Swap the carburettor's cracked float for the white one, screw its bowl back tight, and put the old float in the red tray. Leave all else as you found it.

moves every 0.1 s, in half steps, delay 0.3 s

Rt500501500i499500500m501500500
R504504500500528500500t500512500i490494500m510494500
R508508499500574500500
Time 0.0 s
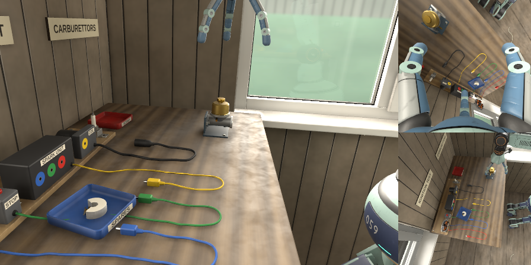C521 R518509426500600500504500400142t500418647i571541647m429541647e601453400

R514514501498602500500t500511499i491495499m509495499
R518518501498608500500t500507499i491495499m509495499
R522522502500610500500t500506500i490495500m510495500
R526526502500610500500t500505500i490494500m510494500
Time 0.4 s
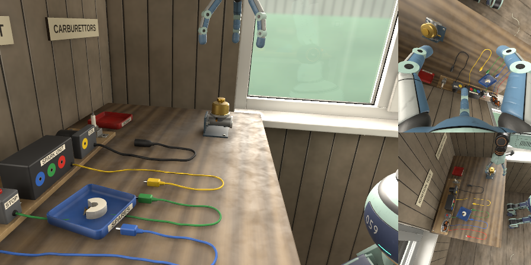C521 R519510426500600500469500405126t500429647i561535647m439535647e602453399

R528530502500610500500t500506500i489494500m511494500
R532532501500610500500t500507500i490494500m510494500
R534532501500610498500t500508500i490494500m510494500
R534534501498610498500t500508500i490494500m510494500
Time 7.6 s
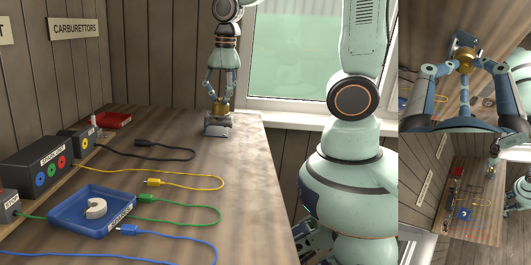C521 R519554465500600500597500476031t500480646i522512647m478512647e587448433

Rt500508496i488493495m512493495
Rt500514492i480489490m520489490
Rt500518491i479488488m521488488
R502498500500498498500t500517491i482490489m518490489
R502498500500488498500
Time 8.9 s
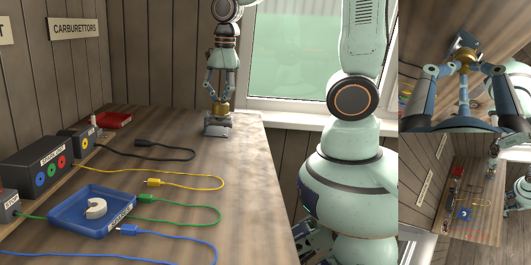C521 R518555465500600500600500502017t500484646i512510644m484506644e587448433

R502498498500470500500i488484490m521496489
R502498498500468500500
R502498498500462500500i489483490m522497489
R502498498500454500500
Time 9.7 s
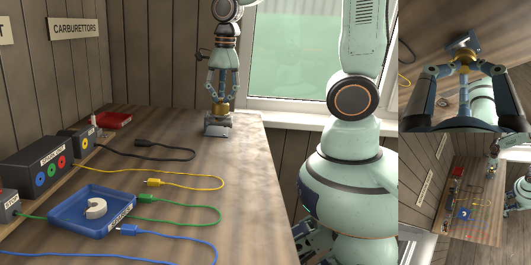C521 R518554465500600500589500546017t500484645i515508644m486508644e587448433

R498498502502390500500
R498498502502388500500i482490489m515490490
R498498502500388500500
R498498502500386500500
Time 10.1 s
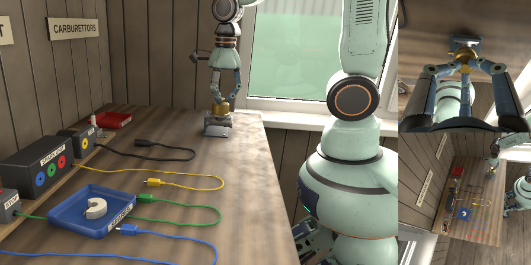C521 R519554465500600500546500589017t500484646i517506644m487509644e587448433

R498498500500386502500
R498498500500388502500
R498498500500388500500
R498500500502386500500
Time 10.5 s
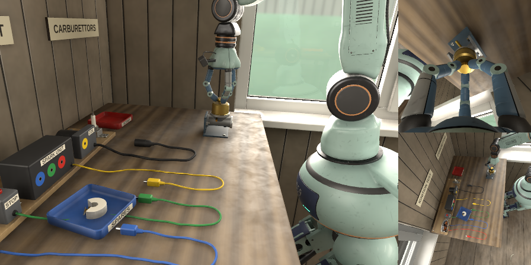C521 R519554465500600500454500589017t500484645i516507644m487509644e587448433

R498498500502386500500i482489489m515489490
R498498498500388500500
R498500498500388500500
R500498498500388500500
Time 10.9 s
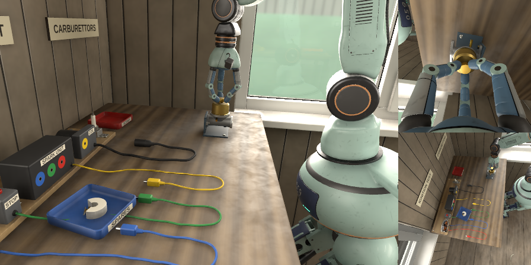C521 R519554465500600500406500535017t500484645i516507644m487509644e587448433

R500498498500386500500
R500500498500388502500
R500500498500386502500
R500498498500386500500
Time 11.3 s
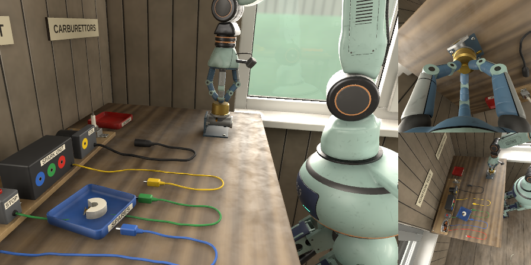C521 R519554465500600500412500453017t500484646i515508644m485508644e587448433

R500498498500388500500
R500500498500388500500
R500500498500386500500
R502498498500386500500
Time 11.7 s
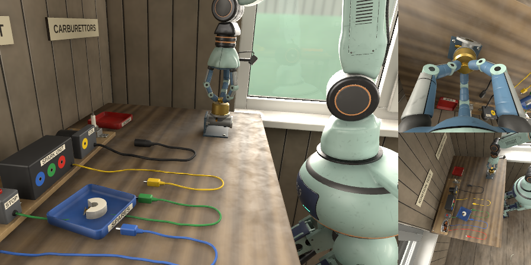C521 R519554465500600500476500403017t500484646i515508644m485508644e587448433

R502498498500394502500
R502500500500434502500
hold
hold
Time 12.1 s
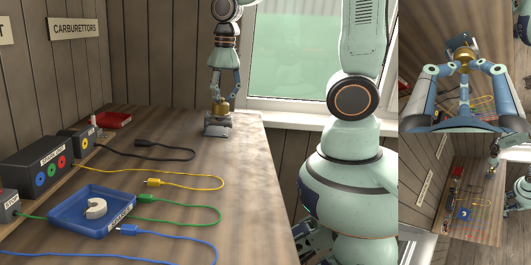C521 R518554465500600500557500418017t500484646i515508644m485508644e587448433

hold
R502500498500502498500t500509496i492494496m509495496
R502500500500512498500t500501500i499500500m501500500
R502500500500550500500t500498500i502501500m498501500
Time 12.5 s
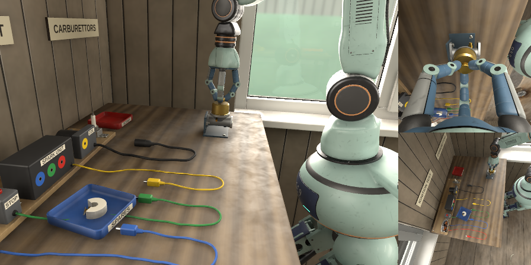C521 R518554465500600500578500438017t500484646i515508644m485508644e587448433

R502500500500588500500t500496500i503502500m497502500
R500500500500608500500
R500500500500612500500i501501500
R500500500500612500500t500497500
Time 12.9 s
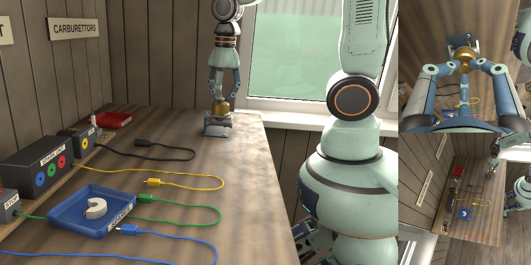C521 R519554465500600500560500420021t500482646i517508645m484509645e587448433

R500500500498612500500t500497500i501501501m498501501
R498500500498612500500i502502501m498502501
R500500500500612498500t500498500i503502501m498502501
R500500500500610498500i502502501m498501501
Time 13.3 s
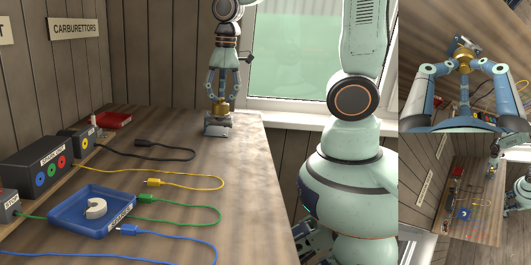C521 R519554465500600500471500404027t500478646i518510645m482510645e587448433

R500500500498612500500
R500500500498612500500
R500500500500612500500
R500500500500610500500
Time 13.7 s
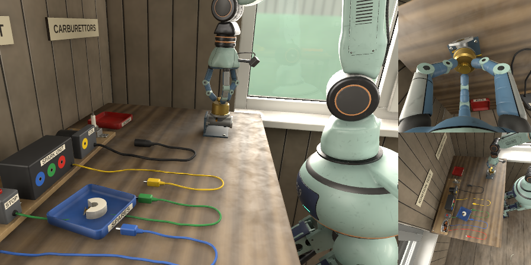C521 R519554465500600500414500448032t500476646i520512646m480512646e587448433

R500500500500610500500m500501500
R500500500500612500500
R500500500500612500500
R500500500498612500500
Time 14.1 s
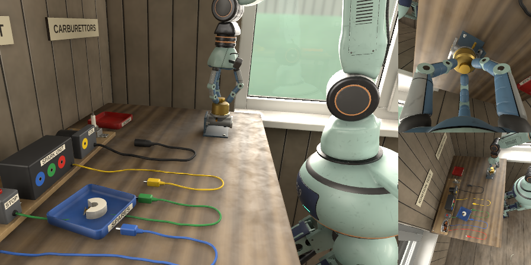C521 R519554465500600500404500529032t500476646i521512646m479512646e587448433

R500500500498612500500
R500500500500614500500
R500500500500612500500
R500500500500612500500
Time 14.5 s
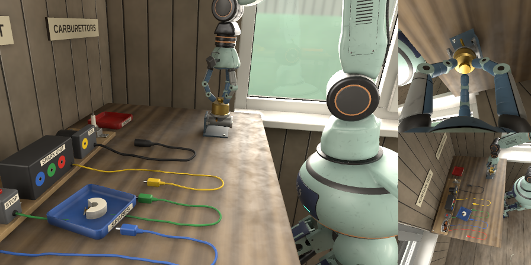C521 R519554465500600500457500590032t500476646i521512646m479512646e587448433

R500500500500612500500
R500500500498612500500
R500500500498612500500
R500500500500612500500
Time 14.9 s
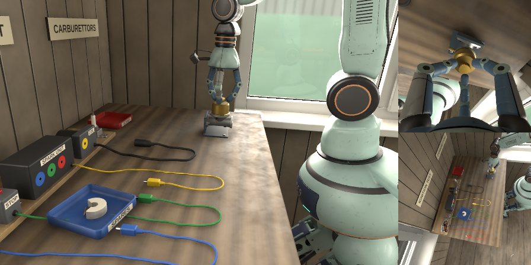C521 R519554465500600500539500592032t500476646i521512646m479512646e587448433

R500500500500610498500
R500500500500610500500
R500500500500604500500t500504500i497498500m504497500
R500500498500566500500
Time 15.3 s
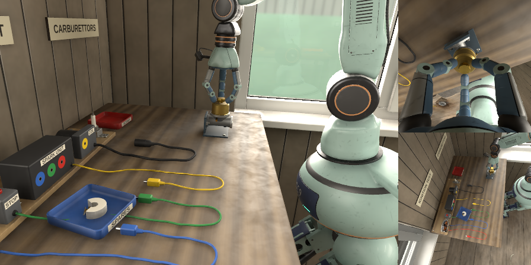C521 R519554465500600500597500523032t500476646i521512646m479512646e587448433

R500500500i497498500
Rt500504500i497498500m504498500
R500500500500496500500i497498500m504498500
Rt500504500i497498500m504498500
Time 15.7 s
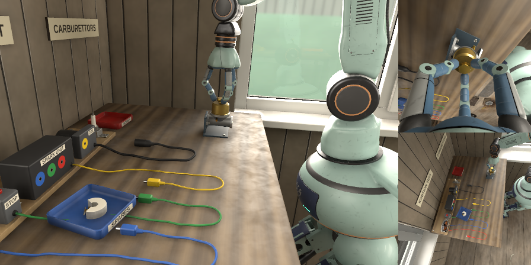C521 R519554465500600500597500474026t500479646i518511646m482510646e587448433

R500500500500490500500t500499500i496498500m499500500
R500500500500448500500t500502499i497498499m504497498
R500500500500404500500t500507496i491495495m511494494
R500500500500384500500t500512495i487491492m516492491
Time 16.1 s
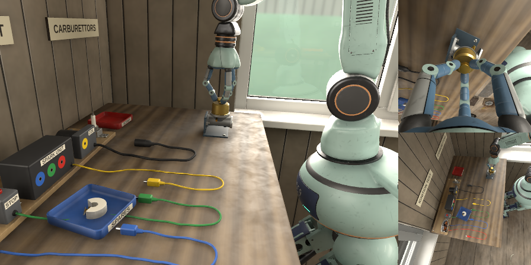C521 R519554465500600500597500478021t500482647i516509647m484509647e587448433

R500500500500380500500t500513494i486490491m517492491
R500500500500380500500t500512495
R500498500500380500500t500511495
R500498500500380502500i487490492m516493492
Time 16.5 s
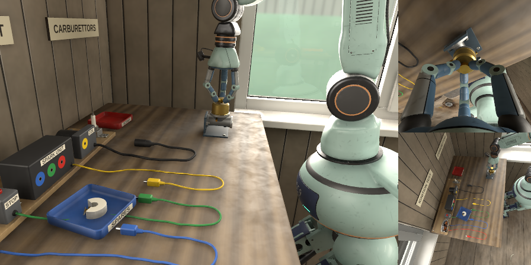C521 R519554465500600500590500544018t500483646i514509646m485507646e587448433

R500500500500378502500
R500500500500380500500
R500498500502380500500
R500498500500378500500
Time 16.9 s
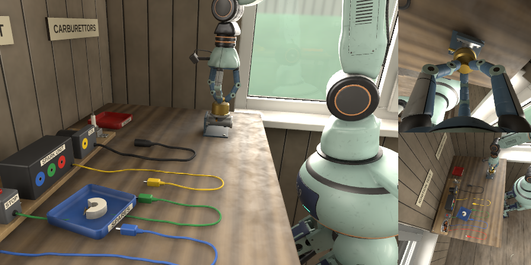C521 R519554465500600500522500598018t500483646i514509646m485507646e587448433

R500500500500378500500
R500500500500382500500i487489491m516493491
R500498498500380502500
R500500498500380500500
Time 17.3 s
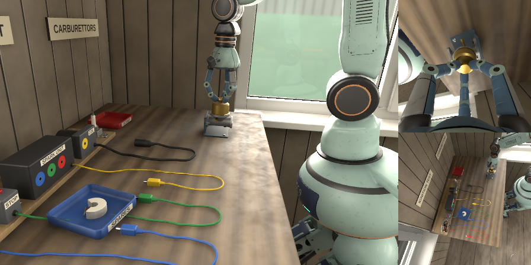C521 R519554465500600500437500577018t500483646i514509646m486508646e587448433

R500500498500380500500
R500498498500380500500
R502498500500378500500
R502500500502380500500
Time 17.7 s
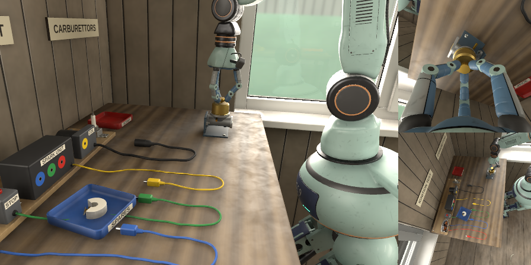C521 R519554465500600500400500499018t500483646i514509646m486508646e587448433

R502500498500378502500
R502498498500378500500
R502498500500380500500i487489492m516494492
R502500500500382500500
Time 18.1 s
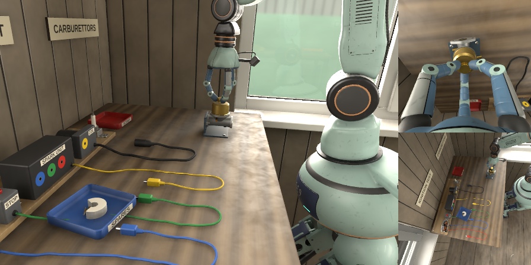C521 R518554465500600500438500421018t500483646i515509646m486508646e587448433

R502500500500388500500
R502498500502428500500
R502500500500474500500
hold
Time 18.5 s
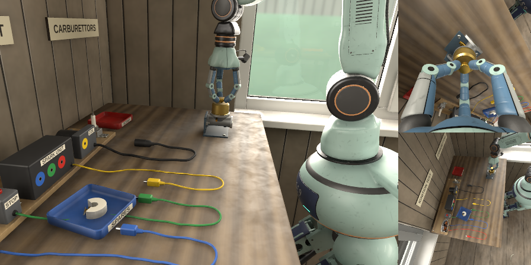C521 R518554465500600500532500405018t500483646i515509646m486508646e587448433

hold
R502498500500452500500
R502498500502410500500
R502500500502432500500
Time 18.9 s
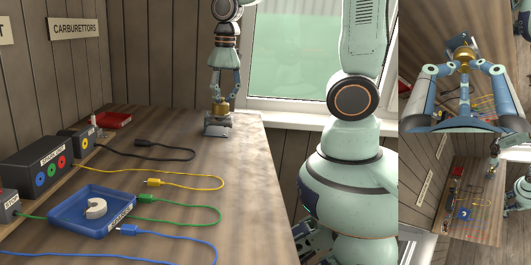C521 R518554465500600500543500410018t500483646i515509646m486508646e587448433

R502500502500474500500
hold
R500500502500500500500
Rt500508496i490491494m512496494
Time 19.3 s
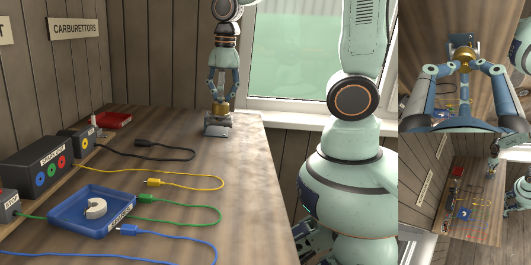C521 R519554465500600500578500437018t500483646i515508646m486508646e587448433

R500498500500502500500t500503499i496497498m504498498
R500500502500512500500t500499500i501501500m499500500
R502500502500550500500t500497500i503502500m497502500
R502500500500590500500t500496500m497501500
R500500500500610500500i502501500
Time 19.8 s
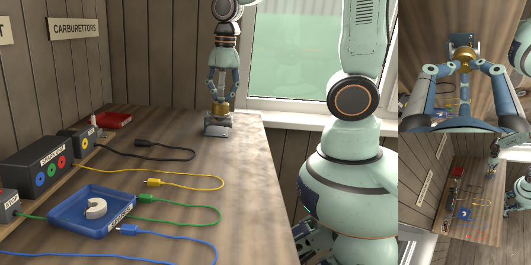C521 R519554465500600500578500437018t500483646i515509646m486508646e587448433

R498500500500610500500t500499500m499500500
R500500500498610500500t500499500i501501500m498501500
R500500500498610500500i501501500m498502500
R500500500500612498500t500499500
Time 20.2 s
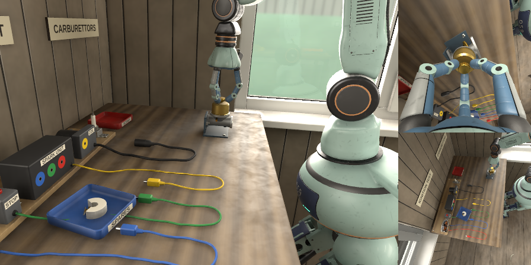C521 R519554465500600500532500405025t500479646i518510646m483510646e587448433

R500500500500614498500i501501500
R500500500500612500500
R500500500500612500500
R500500500498612500500
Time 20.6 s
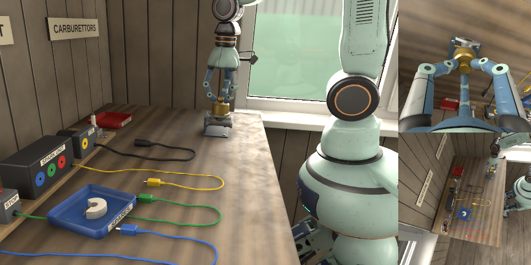C521 R519554465500600500443500418029t500478646i519511646m481511646e587448433

R500500500498612500500
R500500500500612500500
R500500500500612500500
R500500500500612500500
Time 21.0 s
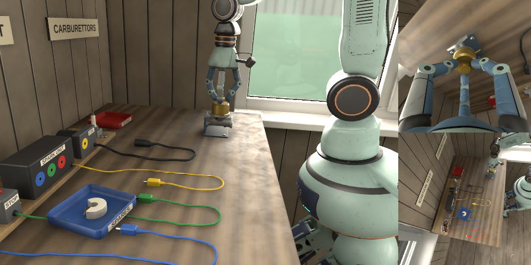C521 R519554465500600500403500478030t500478646i520512646m480512646e587448433

R500500500500610500500
R500500500498612500500
R500500500498612500500
R500500500500612500500
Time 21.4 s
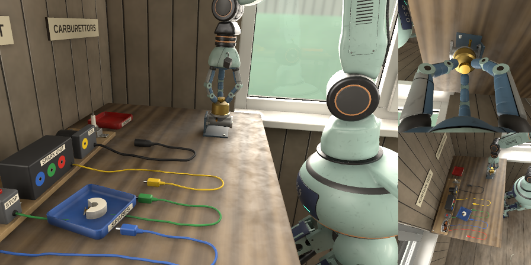C521 R519554465500600500418500557030t500478646i520512646m480512646e587448433

R500500500500612500500t500499500
R500500500500610500500
R500500500500612500500
R500500500500610500500
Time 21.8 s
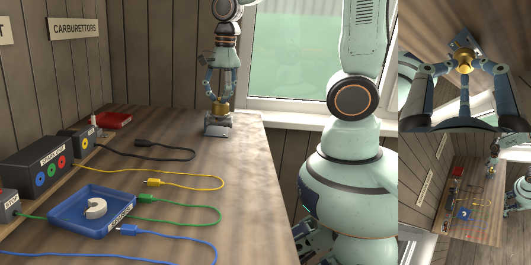C521 R519554465500600500488500599030t500478646i520512646m480512646e587448433

R500500500498612500500
R500500500498612500500
R500500500500612500500
R500500500500612498500
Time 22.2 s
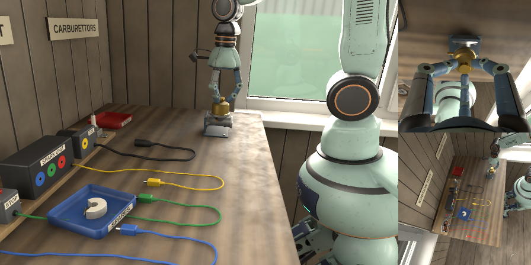C521 R519554465500600500565500576030t500477646i520512646m480512646e587448433

R500500500500602498500t500504500i497498500m504498500
R500500500500564500500
Rm504497500
Rt500504500i497498500m504497500
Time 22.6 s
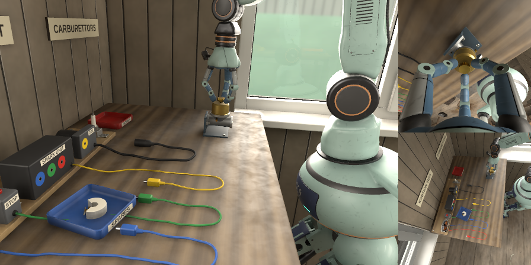C521 R519554465500600500600500502030t500477646i520512646m480512646e587448433

R500500500500498500500i497498500m504497500
Rt500499501i497498501m499500500
R500500500500488500500t500501500i500499500m502499499
R500500500500448500500t500505498i494496497m508495496
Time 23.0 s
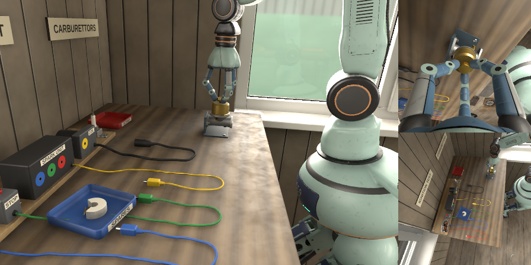C521 R519554465500600500597500474022t500481646i517510646m484509647e587448433

R500500500500404500500t500510495i489493493m514492493
R500500500500384500500t500510495
R500500500500380500500t500511495i488492493m514493492
R500500500500380502500t500511495i486491492m516492491
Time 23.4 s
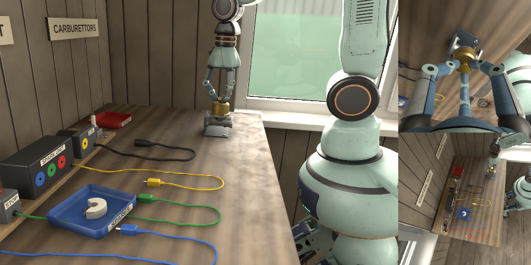C521 R519554465500600500600500491020t500481647i515509647m485508647e587448433

R500500500500378502500t500512495
R500500500502380500500m516491491
R498500500502382500500
R500500500500382500500
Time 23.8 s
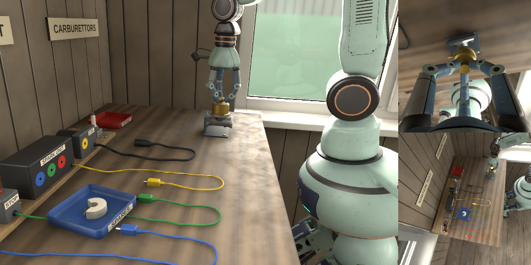C521 R519554465500600500570500571018t500483646i515509646m486508646e587448433

R500500500500380500500
R500500500500380500500
R500500500500380500500
R500500500500380500500
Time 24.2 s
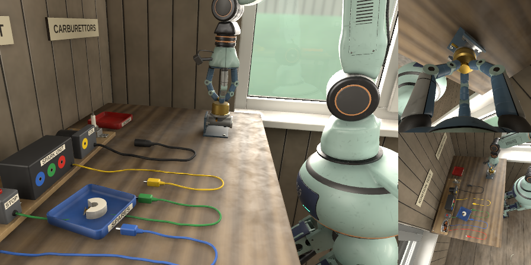C521 R519554465500600500488500599018t500483646i515509646m486508646e587448433

R500500498500378500500
R500500498500378500500
R500500500500378500500i486490491
R500500500500382500500
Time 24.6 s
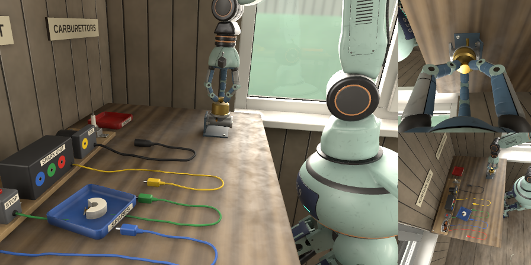C521 R519554465500600500415500553018t500483646i515509646m486508646e587448433

R500500500500378500500
R502500500500378502500
R502500500500380502500
R502500500502380500500
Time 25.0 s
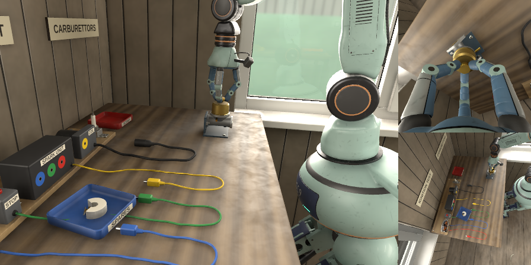C521 R519554465500600500406500467018t500483646i514509646m486508646e587448433

R500500500502378500500
R500500500500378500500
R500500500500388500500
R500500500500432500500
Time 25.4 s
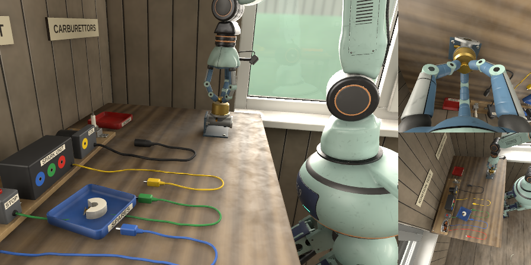C521 R519554465500600500479500402018t500483646i514509646m486508646e587448433

R500500500500474500500
Rt500510495i489491493m514494493
Rt500508496i492492495m511495495
R500500500500492500500
